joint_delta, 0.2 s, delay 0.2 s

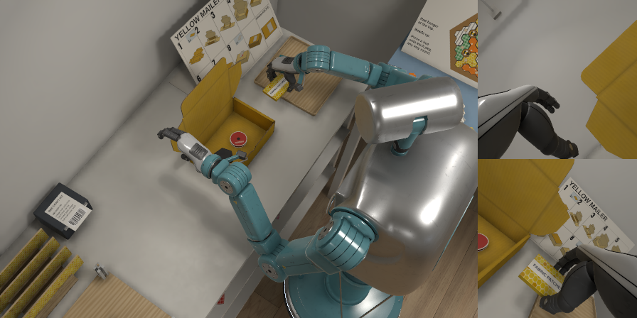R joints 40 34 -29 119 23 -98 43, 512 -228 923, 0 0 -100, 99 -10 0, 53, tips 15 12 124, 21 79 125, 4 80 125. L joints 27 6 -9 124 -5 -61 12, 596 202 1049, 71 0 -71, -71 0 -71, 73, tips 15 -3 124, 21 -91 126, 4 -91 125. Torso joints 289. Base. Camera 42 718 2365, 26 -39 -88, -82 -57 1

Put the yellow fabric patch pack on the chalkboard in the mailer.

R591322353398395467558485t501514499i500490499m500496500 L500500500500501501500499t500500500i500500500m500500500 B500500500
